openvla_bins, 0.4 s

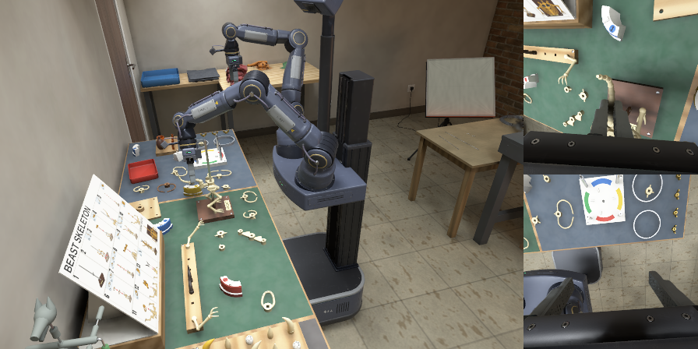R -132 -448 1661, 5 86 51, -23 -49 84, 110. L -264 19 1332, 12 99 12, -19 -9 98, 8. Base. Camera 849, -5 -86 -51

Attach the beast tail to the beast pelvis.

128 128 128 128 128 128 255 128 128 128 128 128 128 41 128 128 128
